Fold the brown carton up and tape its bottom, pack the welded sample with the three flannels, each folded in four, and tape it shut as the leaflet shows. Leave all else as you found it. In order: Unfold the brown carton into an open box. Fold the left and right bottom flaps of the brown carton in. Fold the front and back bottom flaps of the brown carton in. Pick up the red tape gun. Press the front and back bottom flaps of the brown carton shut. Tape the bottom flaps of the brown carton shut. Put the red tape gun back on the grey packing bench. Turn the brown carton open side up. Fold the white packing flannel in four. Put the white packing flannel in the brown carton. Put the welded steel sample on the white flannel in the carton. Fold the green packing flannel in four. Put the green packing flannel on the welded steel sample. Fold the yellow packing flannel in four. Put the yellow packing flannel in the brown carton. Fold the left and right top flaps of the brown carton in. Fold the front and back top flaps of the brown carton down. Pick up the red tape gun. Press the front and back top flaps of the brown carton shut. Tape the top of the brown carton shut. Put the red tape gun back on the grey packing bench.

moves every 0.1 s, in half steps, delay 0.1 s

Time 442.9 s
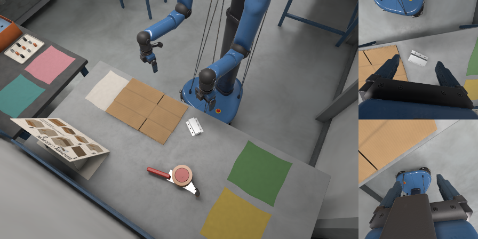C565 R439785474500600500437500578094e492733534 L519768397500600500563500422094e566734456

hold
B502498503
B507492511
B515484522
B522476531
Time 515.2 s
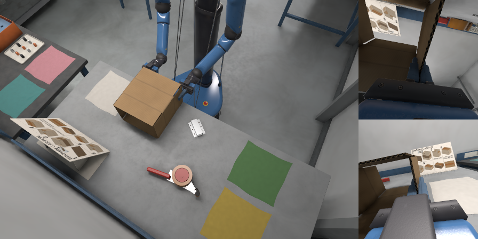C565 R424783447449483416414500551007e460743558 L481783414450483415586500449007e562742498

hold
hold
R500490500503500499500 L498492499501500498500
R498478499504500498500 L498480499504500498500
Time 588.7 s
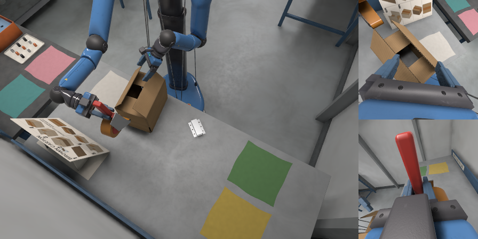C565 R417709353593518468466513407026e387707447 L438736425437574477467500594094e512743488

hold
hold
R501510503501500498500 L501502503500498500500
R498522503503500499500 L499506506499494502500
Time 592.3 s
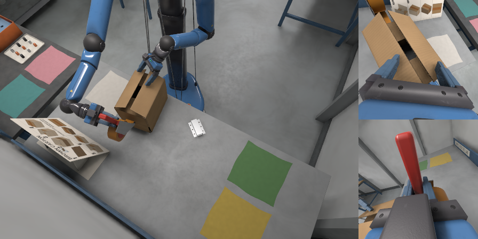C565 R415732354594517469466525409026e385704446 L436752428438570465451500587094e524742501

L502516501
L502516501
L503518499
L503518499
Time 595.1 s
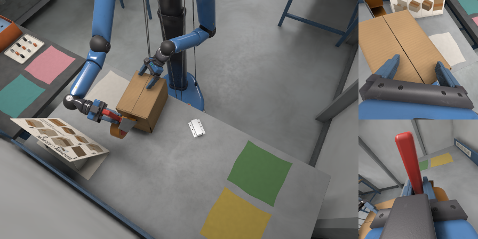C565 R418732358593517468465523409026e388713452 L436759428437570465451500587094e526742503

R501494503
R502488504
R502480504
R501474506503498499500
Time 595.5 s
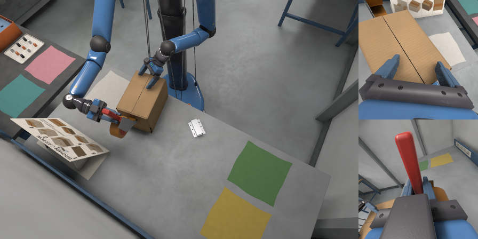C565 R418731358593517468465523409026e388713452 L436759428437570465451500587094e526742503

R502468508
R502464508501500498500
R504464509498500499500
R504464512497500501500
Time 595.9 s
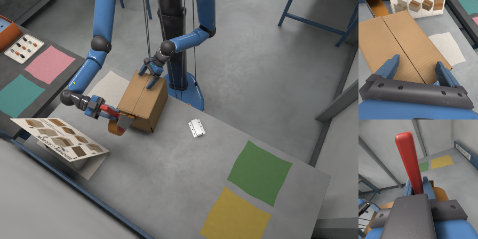C565 R419724359593517468465521409026e389715454 L436759428438570465451500587094e526742503

R507466516496500500500
R509470520493498500500
R510476525489498503500
R512482531487500506500
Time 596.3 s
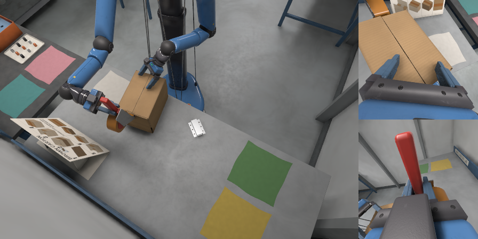C565 R420718362593517467465514408026e390718457 L436759428438570465451500587094e526742503

R512488533485500505500
R514488535485498505500
R515490533485498505500
R513492532485498505500
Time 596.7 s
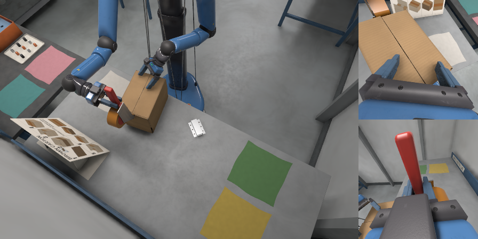C565 R422715369592518465464499407026e392724463 L436759428438570465451500587094e526742503

R512492533485500505500
R512490533486500503500
R514490535486498503500
R512492533485498505500
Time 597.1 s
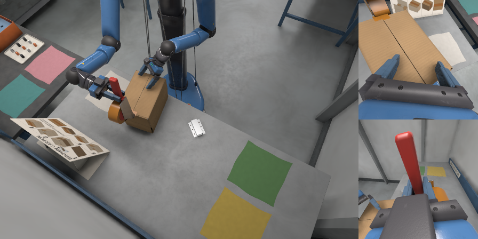C565 R425713377591517462465483408026e394729470 L436759428438570465451500587094e526742503

R512494533488498504500
R512494533488500504500
R514498535487500506500
R514500535485498505500
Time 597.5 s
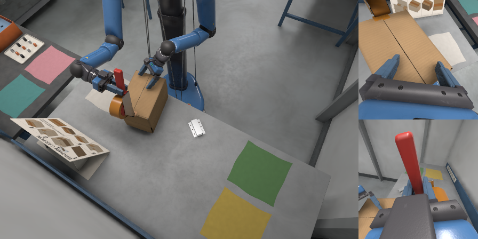C565 R428712384590516460466470411026e397733477 L436759428437570465451500587094e526742503

R512504533485498505500
R512506531484500507500
R513506532484500507500
R513506532484498507500
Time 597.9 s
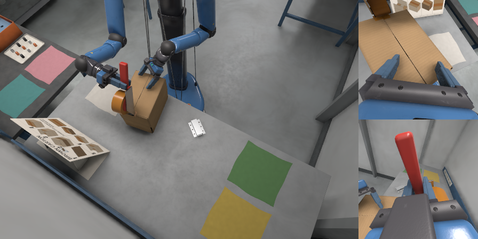C565 R431713391589516458468457416026e399737484 L436759428437570465451499587094e526742503

R512508531484498507500
R512508531485500505500
R511506532489500503500
R512506533492500502500
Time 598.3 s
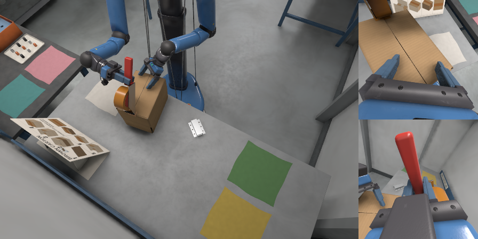C565 R433715398589514456470445422026e402740493 L436759428438570465451500587094e526742503

R512506533493500503500
R513506532493500503500
R513506532494498501500
R512506531494498501500
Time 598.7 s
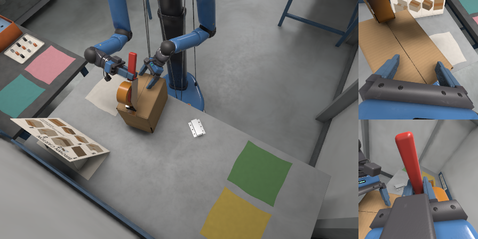C565 R436716406588514455471440425026e404742501 L436759428438570465451500587094e526742503

R511506528496500502500
R510504525497500501500
R507504519
R504504512500500500500
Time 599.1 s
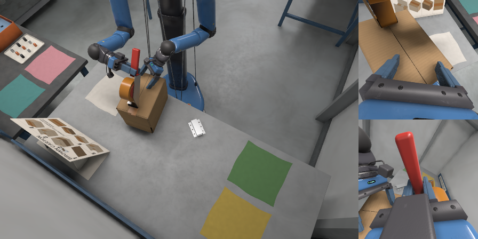C565 R438717411588513455472437427026e406743508 L436759428438570465451500587094e526742503

hold
hold
R500500500
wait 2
R497498493506500499500
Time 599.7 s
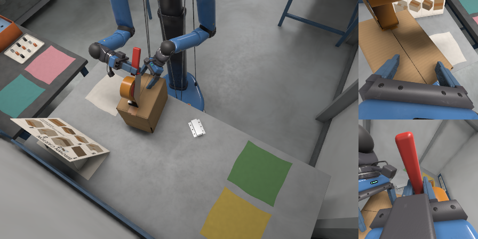C565 R439717413588513455472436428026e407743510 L436759428438570465451500587094e526742503

R495494485512500496500
R491488476518500494500
R489486468521500492500
R485486460525500490500
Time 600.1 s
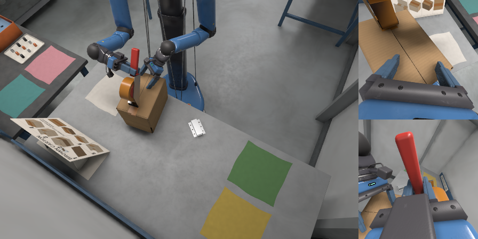C565 R438716410589514456471442424026e406743505 L436759428438570465451500587094e526742503

R484486457527500491500
R484486454528500489500
R482488453528500489500
R482492453528502489500
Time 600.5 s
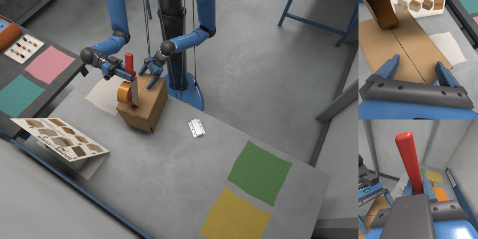C565 R435713403590516459468458415026e402740493 L436759428438570465451500587094e526742503

R484494454527502491500
R484498454527500491500
R482500453527500491500
R482502453525502490500
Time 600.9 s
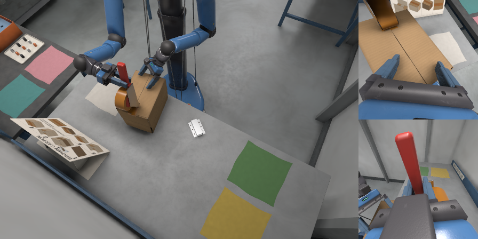C565 R431711391591517463466483407026e398736481 L436759428438570465451500587094e526742503

R482506453525502490500
R484508454525500490500
R484510454524500491500
R482514456524502491500
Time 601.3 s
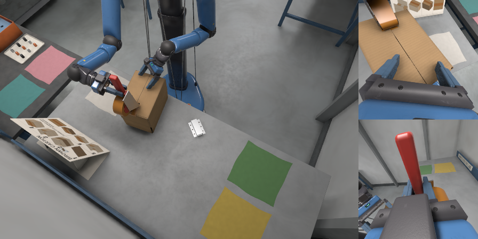C565 R427712381593517467465507406026e395730471 L436759428438570465451500587094e526742503

R482516456526502492500
R484520457526500492500
R485520460524500491500
R486520465521502492500
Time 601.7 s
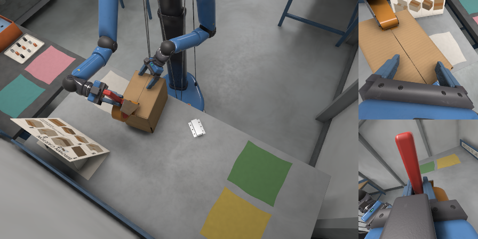C565 R423716371594517470467529410026e392723462 L436759428438570465451500587094e526742503

R488520469519502493500
R491516476515500495500
R495510485508500498500
R497504493
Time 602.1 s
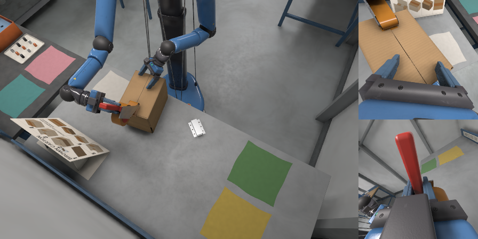C565 R420720364595515473469545416026e389717456 L436759428438570465451500587094e526742503

hold
hold
hold
hold
R499502497
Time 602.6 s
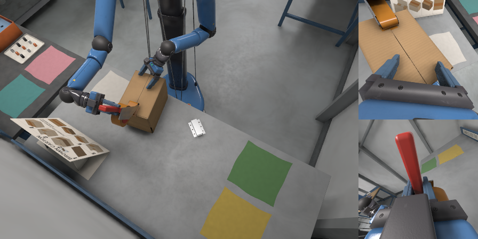C565 R420721363595516473469547417026e389716455 L436759428438570465451500587094e526742503

hold
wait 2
R497500501
L499506502 B500499502
R493502503496502502500 L498506503501502498500 B500498504
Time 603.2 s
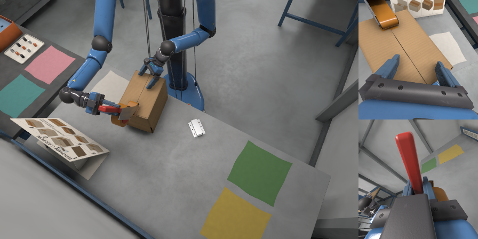C565 R420721363595516473469547417026e389716455 L436759428438570465451500587094e526742503

R491502504 L496506502501504498500 B501497506
R487500506497504501500 L495506504501504498500 B501496508
R484500507497506501500 L494506506501504498500 B501495511
R480500509497506501500 L494506506501506498500 B501495513
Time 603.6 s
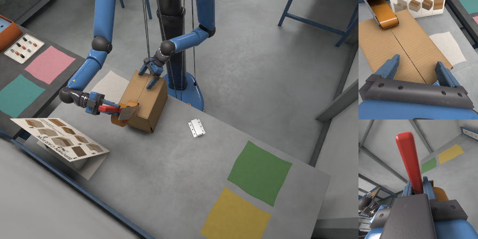C565 R420721363595516473469547418026e388717455 L436759428438570465451500587094e525742504

R478500510497506501500 L493506507501506498500 B502494514
R478500510496506502500 L493506507501508498500 B502493516
R477500511496506502500 L493506507501508498500 B502492518
R474500512497506501500 L492506509501508498500 B502492519
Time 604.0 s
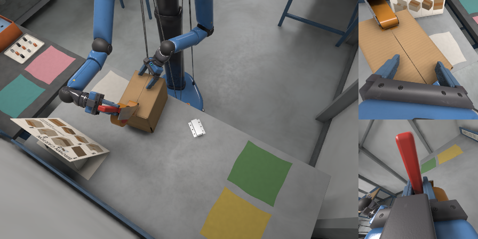C565 R419721363595516472468547418026e387720455 L436759428438570465451500587094e523742506

R473500514497508501500 L489506510501508498500 B502492520
R470500514496508502500 L489506510501508498500 B502491521
R470500514497508501500 L491506511501510498500 B502490522
R469500516497508501500 L489506510501510498500 B502490523
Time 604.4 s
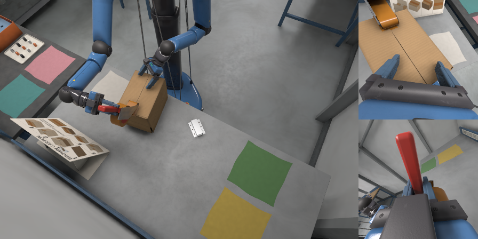C565 R419721363595516472468547418026e386724455 L436759428438570465451500587094e519742509

R467500515497510501500 L488506511501510498500 B503490523
R469500516497510501500 L488506511500510500500 B503490523
R468500513497510501500 L489506510500510500500 B503490523
R470500514497508501500 L489506510501508498500 B502490523
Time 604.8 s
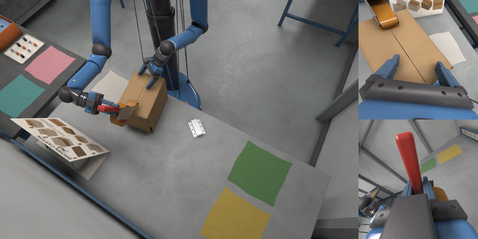C565 R419721364595516472468547418026e385727455 L435759428438570465452500588094e515742512

R470500514497508501500 L489506510501508498500 B502491522
R470500514496508502500 L489506510501510498500 B502491522
R472500515496508502500 L489506510501510498500 B503491521
R473500514497508501500 L492506509501508498500 B502491520
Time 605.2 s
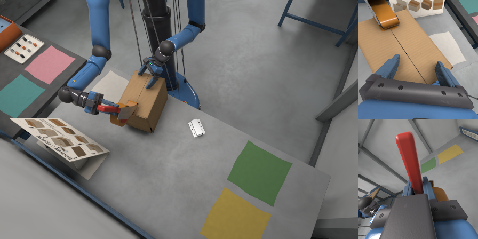C565 R418721364595516473468547418026e383730455 L435759428438570465451500587094e511742514

R475502510497508501500 L490506508501508498500 B502492519
R478500510497506501500 L491506506500506500500 B502493517
R479500511497506501500 L493506507500506500500 B502493515
R481500507496506502500 L494506506501506498500 B501494514
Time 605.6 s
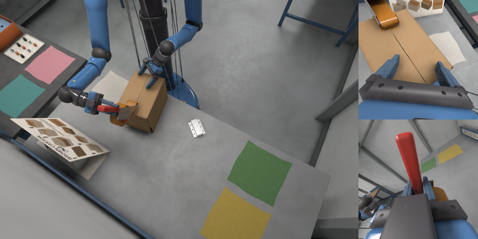C565 R418721364595516473469547418026e383732454 L435759428438570465452500588094e507742516

R484500507496504502500 L494506506501504498500 B501495513
R487500506497504501500 L495506504501504498500 B501496510
R490500505497504501500 L498506503 B501496508
R492500505 L496506502500502500500 B501497506
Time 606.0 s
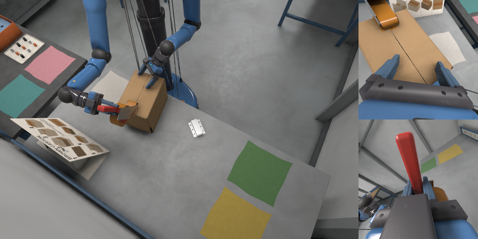C565 R418721364595516473468547418026e382734454 L435759428438570466452500588094e505742517

R494500501 B501498504
R498500499497502501500
L500506500501500498500
hold
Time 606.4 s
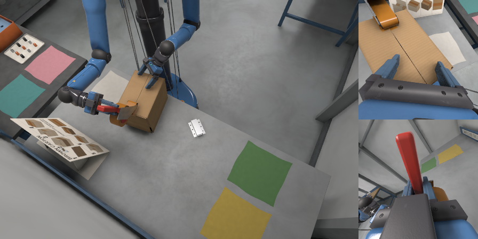C565 R418721363595516472468547418026e382734454 L435759428438570465452500588094e504742518

hold
R499504494501500498500 L500500500500500500500
R496508491506500499500
R494512487508500498500
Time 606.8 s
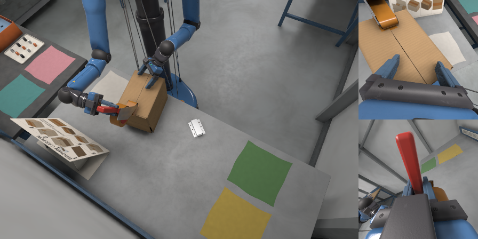C565 R418721363595516472468548418026e382734453 L435759429438570466452500588094e504742518

R493516481512500496500
R492520479515500495500
R490524478518500494500
R490526478518502494500
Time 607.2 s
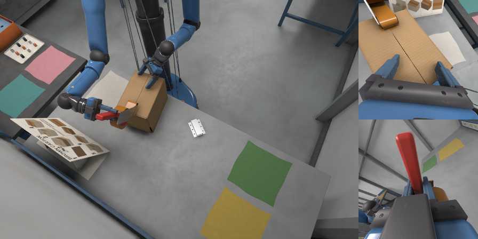C565 R416726358596515475471560425026e381732450 L435759428438570466452500588094e504742518

R490528478518502494500
R492528479519500493500
R494530480519500493500
R493530481518500494500
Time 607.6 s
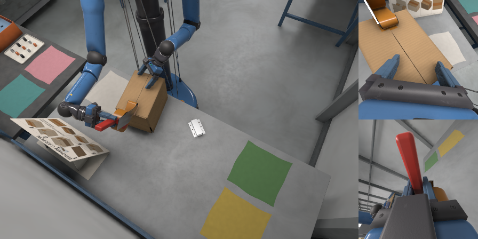C565 R414732353596512477475573436026e379729445 L435759428438570466452500588094e504742518

R493530484518500494500
R494530487517500496500
R496528491514500497500
R499522494508500498500
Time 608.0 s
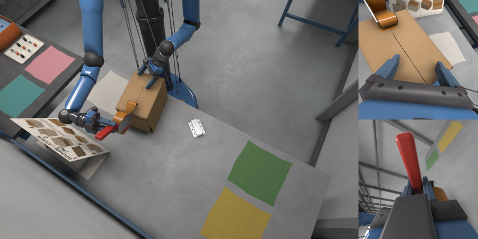C565 R413738349597510478480583448026e377725440 L435759428438570466452500588094e504742518

R501516498504500500500
R502510501
hold
hold
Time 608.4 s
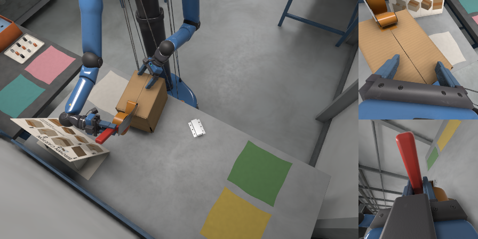C565 R412741348597509479481586453026e377724437 L435759428438570466452500588094e504742518

R503496507492500505500
R505486508490498505500
R506476509487498506500 L500500500
R505464508484498507500
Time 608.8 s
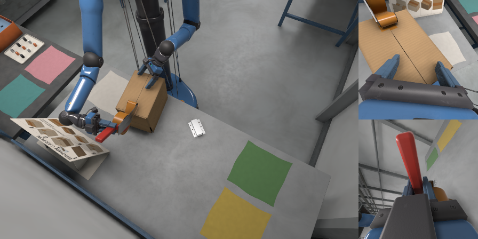C565 R413739349597511479480584449026e377724438 L435759428438570466452500588094e504742518

R499454497482500506500
R494452487483500504500
R491458473485498505500
R486466461486498503500
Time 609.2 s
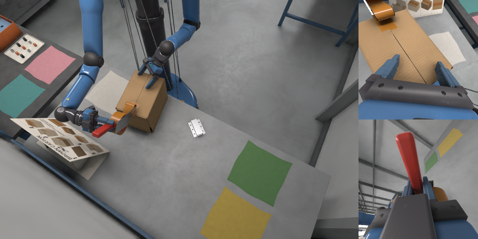C565 R413730348597513477476575438026e377725439 L435759428438570466452500588094e504742518

R486480458486500503500
R485494460487502506500
R488518474487502506500
R494540487491500504500
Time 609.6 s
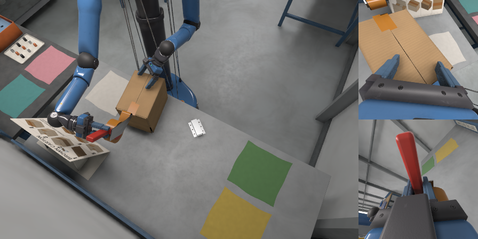C565 R409727338596514476473566430026e375717430 L435759428438570466452500588094e504742518

R498550499494500501500
R501548506
R503546507
R503538507
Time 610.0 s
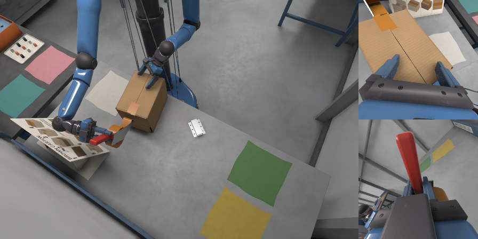C565 R409739338596514475472562427026e374715428 L435759428438570466452500588094e504742518

R501528506
R500518504
R501508503
hold
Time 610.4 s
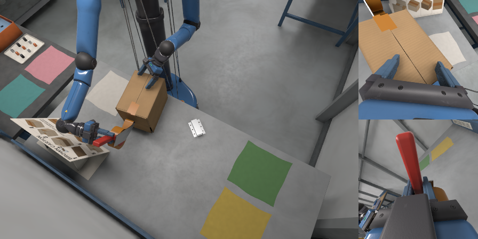C565 R409744339596514475472562427026e374714428 L435759428438570466452500588094e504742518

hold
R499498502503500499500
hold
hold
hold
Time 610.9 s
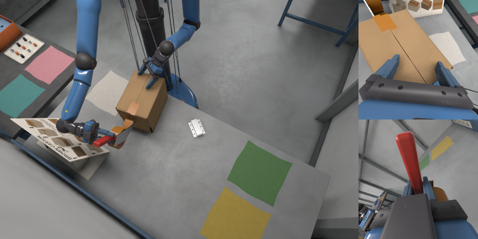C565 R409745339596514476472563428026e374714427 L435759428438570466452500588094e504742518

hold
R502496501
hold
R501496503
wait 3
L500502500
L500506500
L500508500
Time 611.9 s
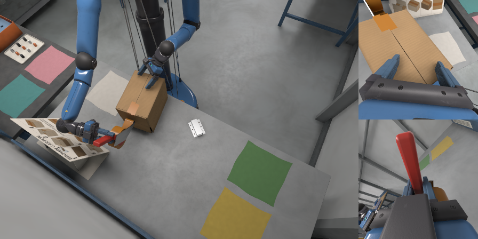C565 R410745339596514476472563428026e374714428 L435759428438570466452500588094e504742518

L500510500
R502498501
R502500504
R504500509501500498500
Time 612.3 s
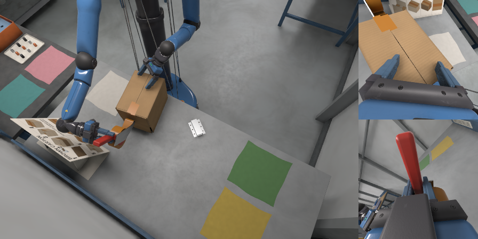C565 R410744339596514476472563428026e374715428 L435759428437570465452500588094e504742518

R504498512 L501510503
R504498512
R503500511
R502500508501500498500
